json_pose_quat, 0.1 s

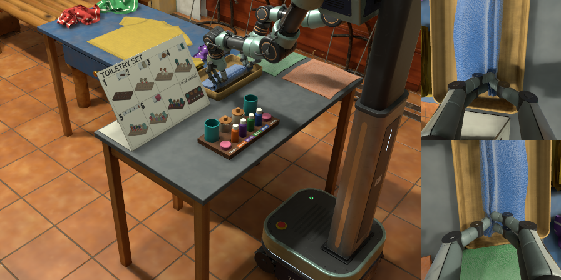R 549 -100 56, 16 25 -95, 99 0 16, 1, tips 0 -9 144, 12 8 145, -12 9 146. L 548 99 56, 15 -25 -95, -99 0 -16, 0, tips 0 6 143, 12 -2 143, -12 -10 146. Base. Camera -659 1477 1117, 54 -59 -60, -74 -67 1
{"right": {"position": [0.549, -0.100, 0.056], "rotation": [0.033, -0.691, -0.707, -0.147], "gripper": 0.001, "thumb": [0.000, -0.009, 0.144], "index": [0.012, 0.008, 0.145], "middle": [-0.012, 0.009, 0.146]}, "left": {"position": [0.548, 0.099, 0.056], "rotation": [0.034, 0.693, -0.705, 0.146], "gripper": 0.000, "thumb": [0.000, 0.006, 0.143], "index": [0.012, -0.002, 0.143], "middle": [-0.012, -0.010, 0.146]}, "base": [0.000, 0.000, 0.000]}

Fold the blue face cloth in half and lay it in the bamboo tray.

{"right": {"position": [0.542, -0.100, 0.052], "rotation": [0.036, -0.693, -0.706, -0.141], "gripper": 0.000, "thumb": [0.000, 0.007, 0.135], "index": [0.012, -0.005, 0.139], "middle": [-0.012, -0.005, 0.139]}, "left": {"position": [0.541, 0.099, 0.052], "rotation": [0.036, 0.694, -0.705, 0.140], "thumb": [0.000, -0.008, 0.135], "index": [0.012, 0.004, 0.140], "middle": [-0.012, 0.005, 0.139]}}
